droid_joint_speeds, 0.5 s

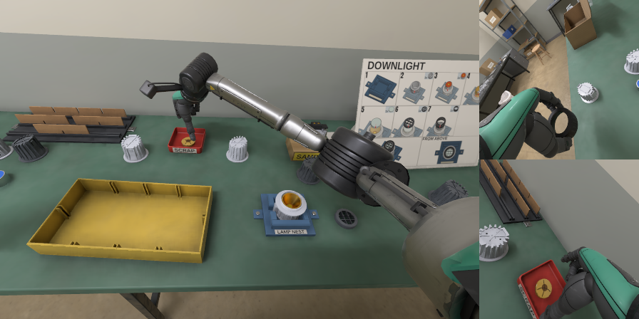R joints 74 22 -56 72 -140 71 -147, 683 -88 921, 3 0 -100, 99 14 3, 71, tips 15 -11 123, 16 105 124, 6 44 78, -10 40 66, -22 39 59. L joints 141 56 -132 111 84 -105 136, 459 351 1003, 0 0 -100, 4 -100 0, 50, tips 14 -14 124, 24 -79 126, 6 -79 125, -10 -43 56, -22 -42 51. Torso joints 230. Base. Camera 143 -31 1286, 67 -29 -69, -36 -93 5

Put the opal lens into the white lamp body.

[0.11, 0.02, 0.03, 0.06, 0.06, 0.14, 0.01, 0.44, 0.000, 0.026, 0.002, -0.001, -0.027, 0.003, -0.001, -0.001, -0.003, 0.000, 0.000, 0.000, 0.000, 0.000, 0.000, 0.00, 0.00, 0.00, 0.00, 0.00, 0.00, 0.00, 0.63, 0.000, 0.000, 0.000, 0.000, 0.000, 0.000, 0.000, 0.000, 0.000, 0.000, 0.000, 0.000, 0.000, 0.000, 0.000, 0.000, 0.000, 0.000, 0.000]
